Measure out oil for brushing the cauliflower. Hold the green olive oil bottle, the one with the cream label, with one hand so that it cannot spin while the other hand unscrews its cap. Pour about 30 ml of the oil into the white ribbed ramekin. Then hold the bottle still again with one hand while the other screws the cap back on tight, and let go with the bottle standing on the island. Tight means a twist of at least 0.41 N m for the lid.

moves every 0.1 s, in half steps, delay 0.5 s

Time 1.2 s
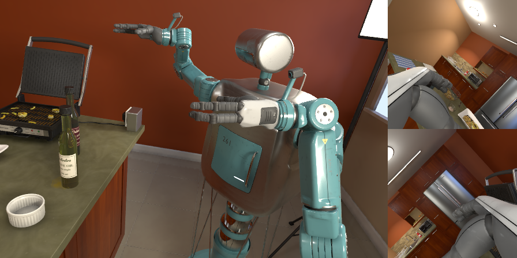C523 R439514496439502421421501561096t515488623i521606624m504606625e493555576 L513536377414513550550503586096t515512623i521394624m504394625e584598352

hold
R501504497501498497500t500505501i500495501m500495500 L500498500500502500500
R502510492501494490500 L498496501500504500500
R503520479500488481500t500504501i500494501m500495500 L496494501499508503500
R504534466501480468500t500503501i500498500m500499500 L493492500499512503500
R506546455500472457500t500512502i500494501m500497500 L493490500499518506500
R512552449499468448500t500502500i500499500 L491486501499520506500
R516554449497466445500t500506501i500495501m500497500 L489484502500522507500
R519554449499464443500t500515501i500489501m500494500 L489482502498524508500
R521552452499464443500t500496499i500502499m500499500 L489482502498526508500
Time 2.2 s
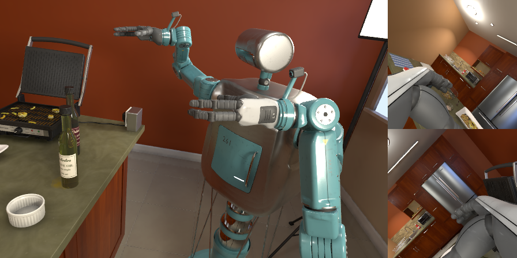C523 R440517493444508417418508556092t515493624i521599626m504601625e492555576 L513535378416513553554503584096t515512623i521394624m504394625e584598352

R523548454496466443500m500502500 L488480503497528507500
R525544457496468443500t500489498i500508499m500503500 L487480502499528506500
R526540459496468443500 L487482502500526507500
R528536462494466444500 L488482503498526508500
R527532465493466442500 L488480503498526508500
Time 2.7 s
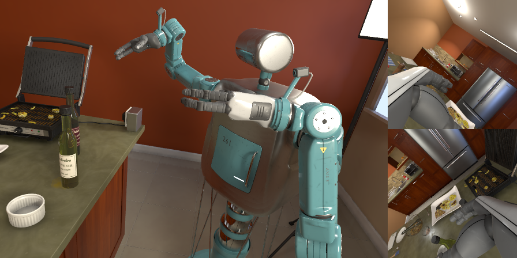C523 R445531479479525406419549531071t515507626i521589627m504596625e483555571 L511531379428509568569508572096t515512623i521394624m504394625e582600354

R528526470493468442500 L486480504500526507500
R526522471493468442500 L486482504499526506500
R526518474492466443500 L486482504497526507500
R525514476492466443500 L488480503498526508500
R525510479492466443500 L486480504498526508500
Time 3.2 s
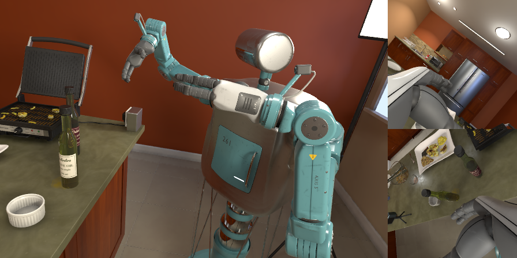C523 R454542468521521404448585507088t515495624i521598626m504598625e476557565 L508526380446506584584514553096t515512623i521394624m504394625e577598354

R523506480492466443500 L486482504499526506500
R520504480492466443500 L486482504499528506500
R518502483490466444500 L486480504497528507500
R513502484490466444500 L486480504498526508500
R512500485490466444500e475530459 L486480507500526507500e478464503
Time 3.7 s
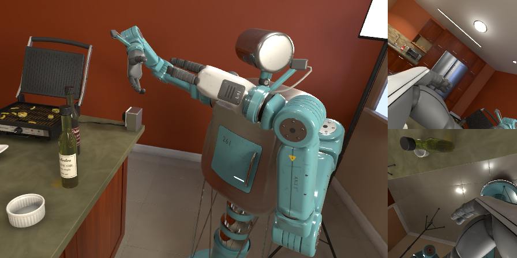C523 R462546462553495415498600492088t515495624i521598626m504598625e469560559 L505521382467504594593520531096t515512623i521394624m504394625e569593356

R510498486491466446500e477532458 L486482507499526506500e486458497
R506496487491466446500 L486480504497526507500e488454496
R502498489490466444500 L488482503497524507500e487454499
R498500489490466444500 L488484503499520506500e490458499
R495502489490466444500 L491486504501518504500e489464502
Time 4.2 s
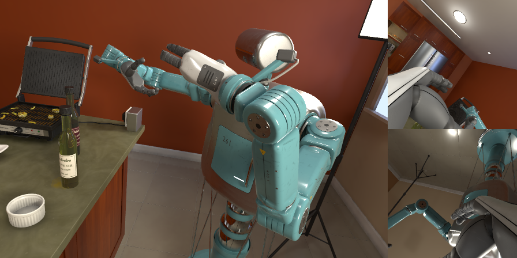C523 R467545458564457436550586492088t515495624i521598626m504598625e462567550 L503516383491505600596526507096t515512623i521394624m504394625e560585358

R492504488490464444500 L492488503501514504500
R488506489488464446500 L494492502499510503500
R486508490488464446500 L495494503498508501500
R485512491488464446500
R480514492488464446500
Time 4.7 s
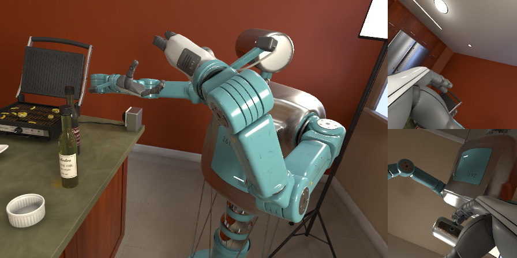C523 R467543456550423459585552507088t515495624i521598626m504598625e457577538 L500511384513506599594532486096t515512623i521394624m504394625e556574358

R476520489488464446500
R473524489488464446500
R473530489487464447500e522546457
R472534490487464447500e532554458
R468538488487464447500e549572458
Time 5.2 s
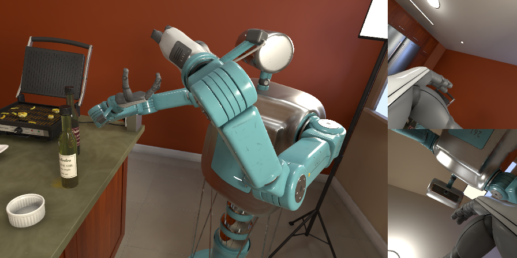C523 R462544454516403479594508534088t515495624i521598626m504598625e457592524 L499510385520507598592533479096t515512623i521394624m504394625e553568359

R466544489487464447500e566584459
R466550489485466445500e566574466
R465554490485466445500e557554477
R465560490485466445500e547540484
R465564490485466445500
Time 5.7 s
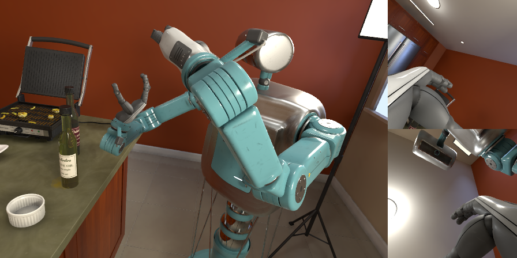C523 R453552452473404488572472564088t515495624i521598626m504598625e462605512 L499510385520507598592533479096t515512623i521394624m504394625e554568359

R465568487485466445500
R465572487485466445500
R465576487484466446500
R467580486483468444500e536520507
R468584488483468444500e531518511
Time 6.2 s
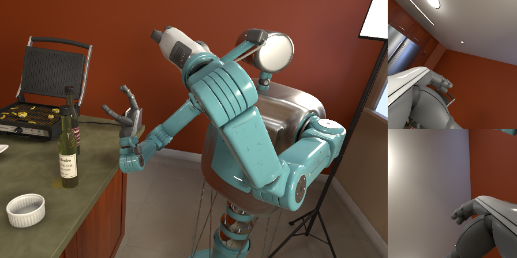C523 R442567449435426484529456585088t515495624i521598626m504598625e477622504 L499510385520507598592533479096t515512623i521394624m504394625e554568359

R470586486484470443500e530516514
R472582487484472446500e528514513
R478572488485478452500e522510512
R485560491488482460500
R487548492491486468500
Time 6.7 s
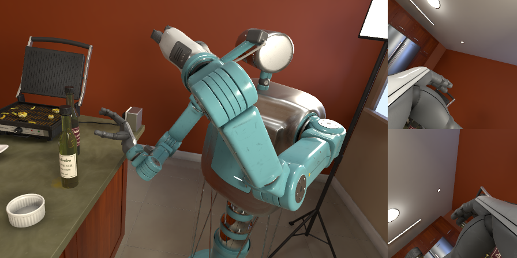C523 R432587444413461469482467593088t515495624i521598626m504598625e488629504 L499510385520507598592533479096t515512623i521394624m504394625e554568359

R491534494493490478500
R493524497496494486500
R497512499497496492500
hold
hold
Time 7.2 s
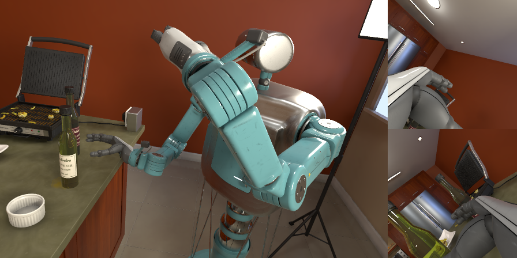C523 R427608441412493453453493588088t515495624i521598626m504598625e494632508 L499510385520507598592533479096t515512623i521394624m504394625e554568359

R497500499
R491500497
R482498490
R465498480
R450498471
R442496466
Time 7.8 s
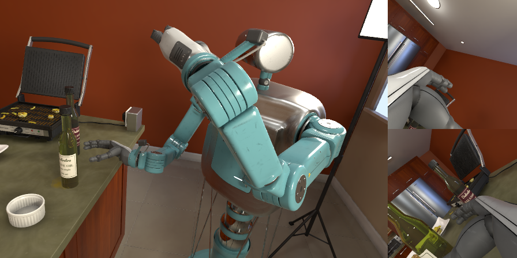C523 R426612440414500449449501586088t515495624i521598626m504598625e496633509 L499510385520507598592533479096t515512623i521394624m504394625e554568359

R440498467e467480464
R446500469e468478466
R453500471
R460500476
R469500482
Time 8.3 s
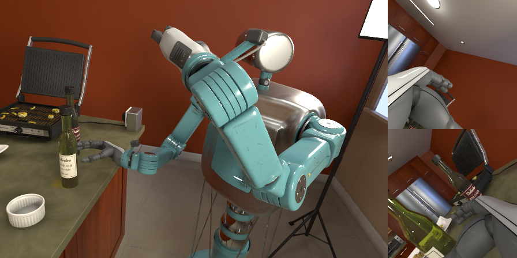C523 R419612436414500449449500586088t515495624i521598626m504598625e492631504 L499510385520507598592533479096t515512623i521394624m504394625e554568359

R478500488
R487500492
R495500496
hold
hold
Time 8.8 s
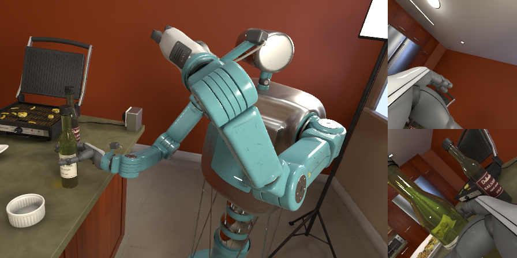C523 R405612428414500449449500586088t515495624i521598626m504598625e485626495 L499510385520507598592533479096t515512623i521394624m504394625e554568359

Rt503516500i500488500m500485500
Rt504532500i500472501m500478501
Rt504541499i502478502m499481502
Rt505544490i501473496m500475493
Rt504530489i500474493m501475491
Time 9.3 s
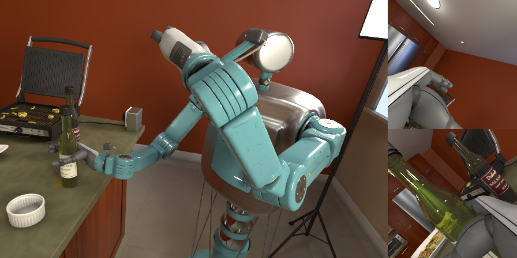C523 R402612427414500449449500586088t515495624i521598626m504598625e484625493 L499510385520507598592533479096t515512623i521394624m504394625e554568359

Rt500497501i499474492m501477489
Rt501511499i498476490m501479486
Rt502518497i496477488m501481484
Rt502522496i496479487m501484483
Ri496480486m500486482
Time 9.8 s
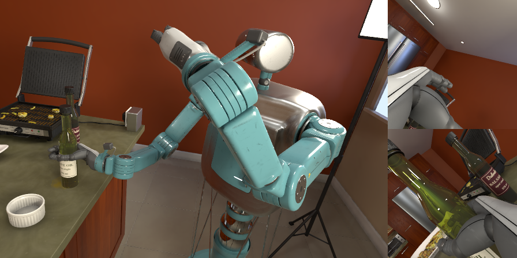C523 R402612426414500449449501586017t520535623i523569626m504566623e484625493 L499510385520507598592533479096t515512623i521394624m504394625e554568359

Ri498481485m499486481
Ri501482484m498487481
Ri501483485m498487481
Lt505497501i500497499m500499500
Lt534476501i501487494m500492499
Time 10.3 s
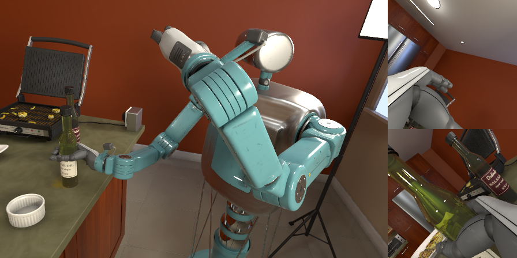C523 R402612427414500449449500586003t519526625i522549616m505541606e484625493 L499510385520507598592533479096t515512623i521394624m504394625e554568359

Lt556446489i503478488m500478495
Lt551421468i505469477m500465486
Lt513414454i504477481m500469484
Lt484436462m500482487
Lt478465478i501494493m500490491
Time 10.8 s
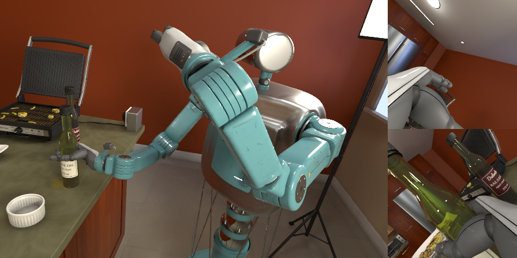C523 R402611427414499449449500586000t519526625i520544609m505538605e484625493 L499510385520507598592533479096t519510624i521392623m504393625e554568359

Lt490488492i500498498
Lt497497498i499514507m501507505
Lt502503502i498538510m501533515
Lt502504504i498549502m501554510
Lt504505504i499536494m500548499
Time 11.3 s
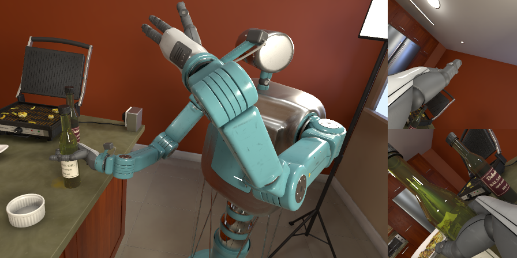C523 R402611427414500449449500586000t520526625i520544609m505538604e484625493 L499510385520507598592533479031t566404579i526362604m504353608e554568359

Lt504504503i499517494m500529494
Li500507496
Li500504497m500506497
Li500502498
R498496501
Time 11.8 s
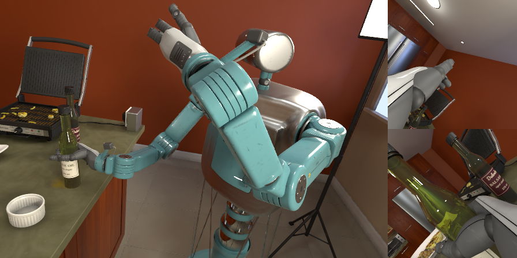C523 R402611426414500449449500586000t520526625i520544609m505538604e484625493 L499510385520507598592533479000t561401577i524408611m505395619e554568359

R498486501
R500464500
R506436498501500502500
R523420492502496503500e488490496
R547420481502490506500e493496500
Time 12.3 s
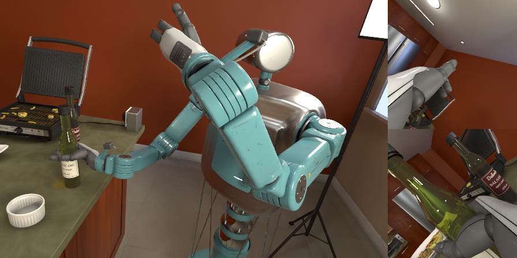C523 R402611426414500449449500586000t520526625i520544609m505538604e484625493 L499510385520507598592533479000t564404580i523420605m505416612e554568359

R567430471502484511500e503502501
R578440466503482512500e509506499
R584448464504482514500e511506495
R586454463504482514500e512506492
R585456461503482512500e511504491
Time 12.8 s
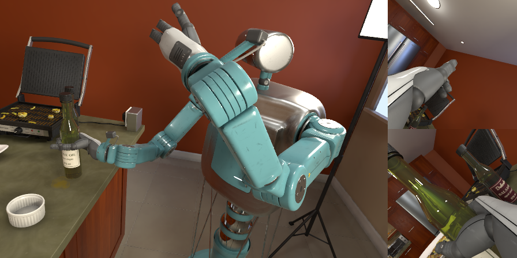C523 R405599425415499447447499585000t519526625i520544609m505538604e483624492 L499510385520507598592533479000t564404580i523420605m505416611e554568359

R585456461503480512500
R586454463504480514500
R587456462504480514500
R585456461504482514500
R585456461503482512500e507496474
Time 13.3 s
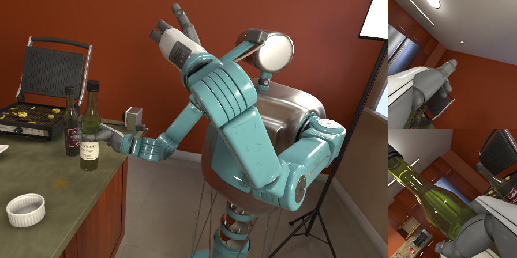C523 R426584416425491435435490576000t519526625i520544609m505538604e485625491 L499510385520507598592533479000t564404580i523420605m505416611e554568359

R585454461503480512500e505492471
R586454463504480514500e506492470
R585456461504480514500e509492466 L501502502
R586456460504480514500e512490463 L499508506
R579458463503482512500e510488465 L495520511
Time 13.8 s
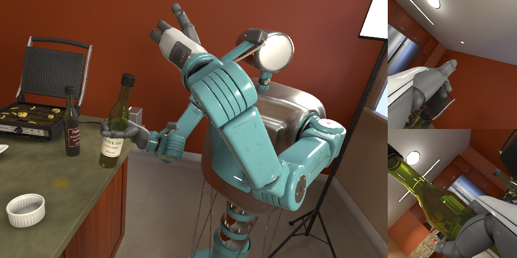C523 R449573405438484423426479564000t519526625i520544609m505538604e488626487 L499510385520507598592533479000t564404580i523420605m505416611e554568359

R565464472504486509500 L493532519
R546474479503490508500 L491538523e509536499
R530484487503492505500 L491538523e512534497
R516492492 L494532516e509528499
L496522512e504520502
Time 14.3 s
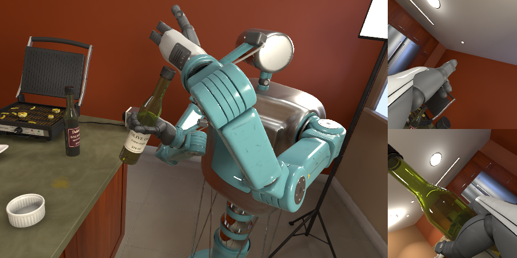C523 R472562395455480413419468549000t519526625i520544609m504538604e490623478 L499511385520507598592533479000t564404580i523420605m505416611e554569359

L498510508
R500498500
hold
hold
L503502508501500502500
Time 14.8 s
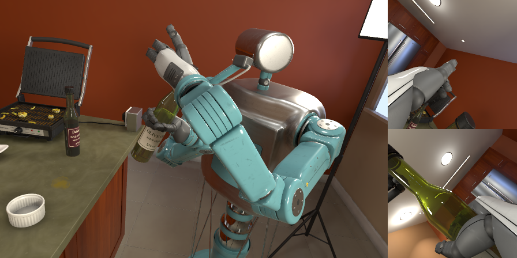C523 R481557391462479410418463543000t519526625i520544609m504538604e492622473 L497520390520507598592533479000t564404580i523420605m505416611e555577359

L507504517499502503500e508508495
L512506533499502503500e514514493
L516508547498502504500e514522496
L520510556499502506500
L520510556499502506500
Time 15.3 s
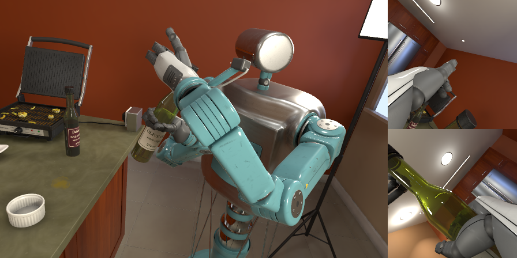C523 R481557391462479410418463543000t519526625i520544609m504538604e492621472 L497521391520507598592533479000t564404580i523420605m505416611e555578360

L520510556
L521510553499504503500
L518508546498504504500
L514506536
R500498500 L511504524498502501500
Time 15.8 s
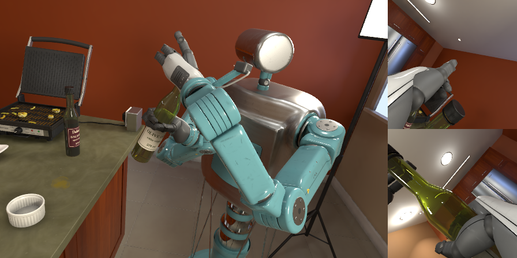C523 R481557391462479410418463543000t519526625i520544609m504538604e492622472 L501523402521509597590536477000t564404580i523420605m505416611e558583359

L509504513
L504502507500502500500
hold
hold
hold
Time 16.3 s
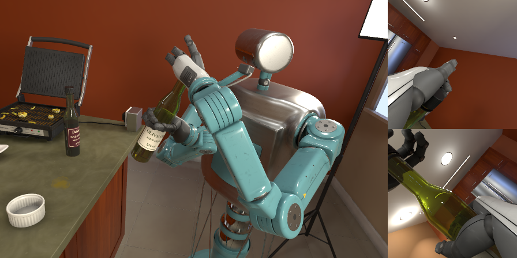C523 R481557391462479410418463543000t519526625i520544609m504538604e492622472 L505525413523511597589538475000t564404580i523420605m505416611e558589361

Li499513493m500514492
R500498500
Li500512492m500513491
Li500510491m500512490
Li500509491m500510490
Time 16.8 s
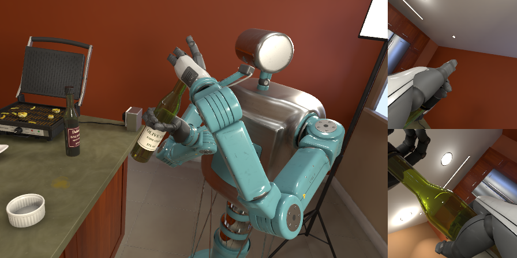C523 R481557391462478410418463543000t519526625i520544609m505538604e492622472 L506525414524511596588538474000t564404580i523420605m505416611e558589361

Li500508490m500509489
Li500506490m500507489
Li500506490m500507489
Li500505492m500507488
Li500499502m500506488
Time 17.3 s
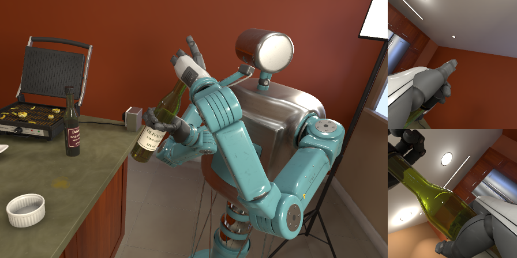C523 R481557391462478410418463543000t519526625i520544609m505538604e492622473 L506525414524511596588538473000t564404580i523438592m505436597e558589361

Li500500499m500500499
Lt498500500i500501498m500501498
Lt498499500i500502496m500501496
Lt497498499i500502495m500502494
Lt495498499i500502493m500502493
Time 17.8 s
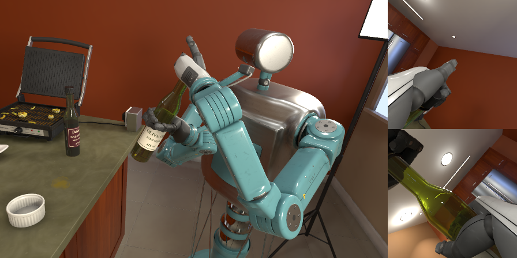C523 R481557391462479410418463543000t519526625i520544609m504538604e492622472 L506525415524511596589538474000t564404580i522447580m505448580e558589361

Lt497499499i500502493m500501493
Lt496499499i500502493m500501492
Lt497499499i500502493m500501492
Lt500500501i500502493m500501492
Lt504501501i500501493m500501492
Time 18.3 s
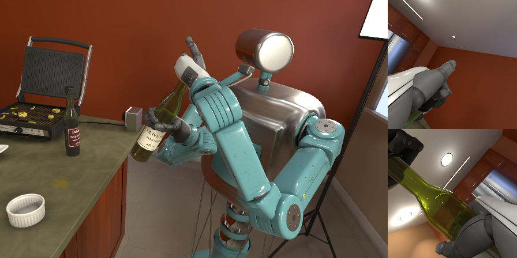C523 R482557391462479410418462544000t518526625i520544609m504538604e492622472 L506525415524511596588538473000t562403579i522448578m505450578e558589361

Lt507503501i500501493m500501492
hold
Li500501493m500501492
Lm500501492
Li501501493m500501492
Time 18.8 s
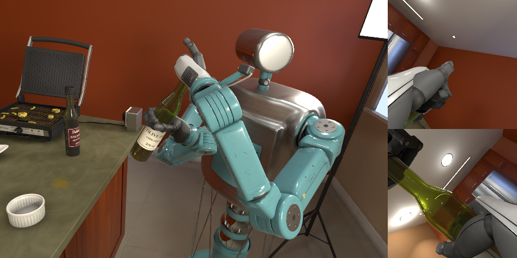C523 R481557391461479410419462544000t518526625i520544609m504538604e492621472 L506525415524511596589538474000t558401579i522451575m505452575e558589362

Lm500501492
L500500500500500500500i500501493
L500500500500498500500m500501492
L500500500502494499500i500501493
L497500499503492501500m500500492
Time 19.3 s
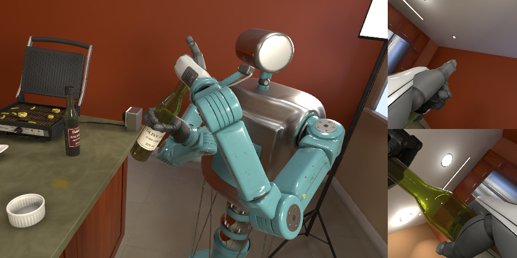C523 R481557391461479410419462544000t517526625i520544609m504538604e492621472 L506525415524511597589538474000t564404579i522452573m505453574e558589361

L496498501504490499500i500501493m500500491
L496498501506486501500i500501492
L496498501507482500500
L494498502510480501500m500500491
L491498501510476501500
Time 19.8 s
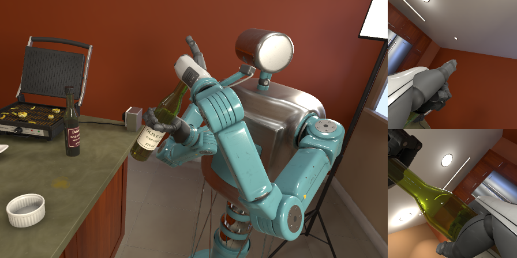C523 R481557391461479410419462544000t517526625i520544608m504538604e492621472 L505525415521509597590538477000t564404579i522453573m505454573e559590361

R499498503501498497500 L489496502512472500500i501500492
L488496500514466500500m500499491
R500496500 L487496499516464502500i501499492
L487496499517462501500i500499491m500498491
L486496497518460502500m501498490
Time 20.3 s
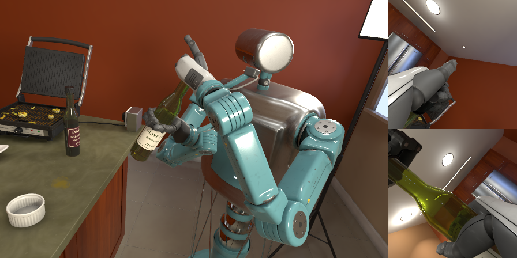C523 R482557391462479410418462543000t517526625i520544608m504538604e492621472 L503524415508504600592539491000t564404579i522455572m505456572e562593360

L489496498518460502500
L488496496518460502500i501499491m501497489
L488496493521460503500
L487494492521458503500m500496489
L486496490521456503500i500498491m500495489
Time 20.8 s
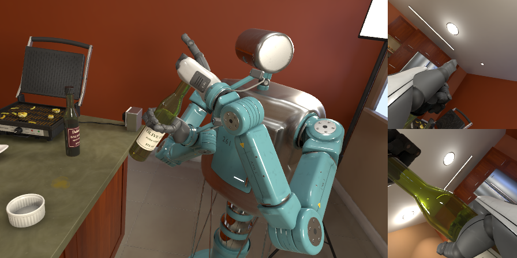C523 R482557390464479409418461542000t516526625i520543608m504537604e491622473 L499523416480493598590538521000t564404579i522458570m504460571e569594356

L486496490521456503500e457538562
L488496489522456500500i500498491m501495489e466518544
L491496489520458501500e469504532
L491496489520460501500e468498528
L491498489518460502500e468490521
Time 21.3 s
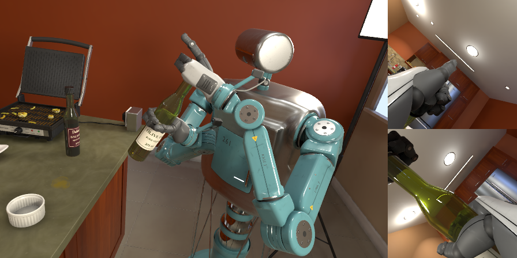C523 R482557391465479409418461541000t516526625i520543608m504537603e491622474 L495520414451481585578534553000t564404579i523460569m504463569e567600361

L493498490518460502500e468482516
L493498490518462502500e467472512
L495498489518462502500e464470514
L495500489517462503500e461478528
L496500493514470503500
